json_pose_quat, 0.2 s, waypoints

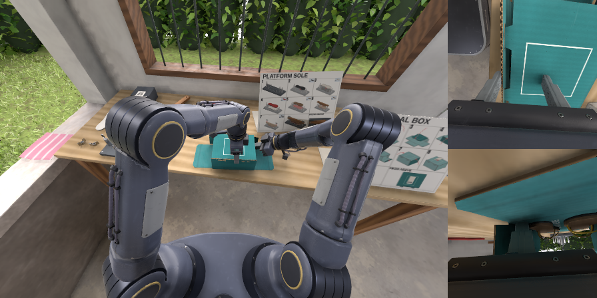R 564 -141 18, 32 74 -60, -92 39 -1, 0. L 468 -58 87, 5 -7 -100, 100 -4 5, 65. Base. Head 0 51. Camera 47 -1 633, 63 0 -77, 0 -100 0
{"right": {"position": [0.564, -0.141, 0.018], "rotation": [0.376, -0.494, 0.745, 0.245], "gripper": 0.000}, "left": {"position": [0.468, -0.058, 0.087], "rotation": [0.041, 0.723, 0.690, -0.005], "gripper": 0.065}, "base": [0.000, 0.000, 0.000], "head": [-0.004, 0.884]}

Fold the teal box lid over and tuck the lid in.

{"right": {"position": [0.562, -0.142, 0.007], "rotation": [0.365, -0.496, 0.750, 0.241]}, "left": {"position": [0.471, -0.058, 0.089], "rotation": [0.043, 0.722, 0.690, -0.004], "gripper": 0.064}, "head": [-0.007, 0.883]}
